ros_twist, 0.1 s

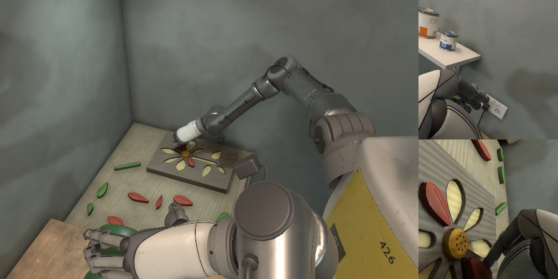R 392 -763 50, 26 -48 -84, 88 47 1, 18, tips 14 25 134, 17 70 136, 7 48 68, -11 47 60. L 512 -24 629, 34 -72 -60, -91 -42 0, 104, tips 9 10 133, 25 -112 135, 6 -113 135, -11 -113 131. Camera 475 233 1039, -15 -71 -69, -99 13 9

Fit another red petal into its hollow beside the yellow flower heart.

right_twist: {linear: {x: 0.004, y: 0.002, z: -0.006}, angular: {x: 0.15, y: 0.04, z: 0.00}}
right_gripper: {position: 0.003}
right_thumb: {thumb_x: 0.000, thumb_y: 0.000, thumb_z: 0.000}
right_index: {index_x: 0.000, index_y: 0.000, index_z: 0.000}
right_middle: {middle_x: 0.000, middle_y: 0.000, middle_z: 0.000}
right_ring: {ring_x: 0.000, ring_y: 0.000, ring_z: 0.000}
left_twist: {linear: {x: 0.000, y: 0.000, z: 0.000}, angular: {x: 0.00, y: 0.00, z: 0.00}}
left_gripper: {position: 0.104}
left_thumb: {thumb_x: 0.000, thumb_y: 0.000, thumb_z: 0.000}
left_index: {index_x: 0.000, index_y: 0.000, index_z: 0.000}
left_middle: {middle_x: 0.000, middle_y: 0.000, middle_z: 0.000}
left_ring: {ring_x: 0.000, ring_y: 0.000, ring_z: 0.000}
